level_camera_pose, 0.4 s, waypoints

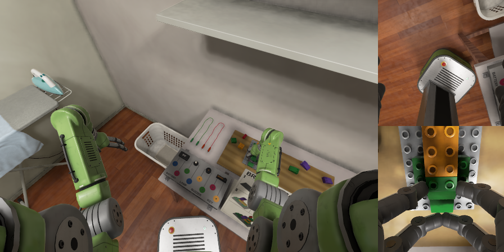R 381 846 364, 1 100 1, 85 0 -53, 25, tips 19 -19 145, 18 22 146, -18 6 141, -18 -4 140. L -357 618 288, 0 100 0, 81 0 58, 126, tips 18 74 147, 18 -74 147, -18 -74 147, -18 74 147. Base. Camera 901, 0 81 58, 100 0 0
R595712341501600501585500447025t500500500i500500500m500500500r500500500 L411655322500600500581500558126t500500500i500500500m500500500r500500500 B500500500

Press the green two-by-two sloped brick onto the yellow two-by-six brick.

R595712341500600500585500447029t500497500i500502500m500503500r500498500 L411654322500600500581500558126
